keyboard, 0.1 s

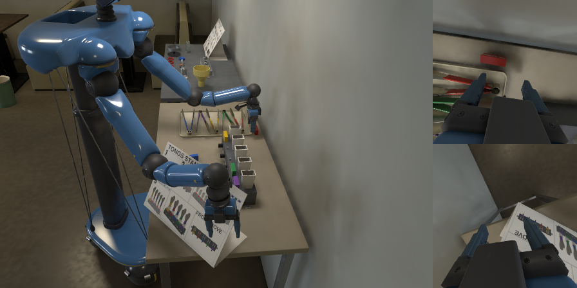R 58 815 642, 16 98 -15, -98 18 12, 79. L 239 925 1482, 6 100 1, 6 0 -100, 79. Base. Camera 992, 2 58 81, 100 -4 0

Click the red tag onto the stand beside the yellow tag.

L> d12 r1 w11 j1
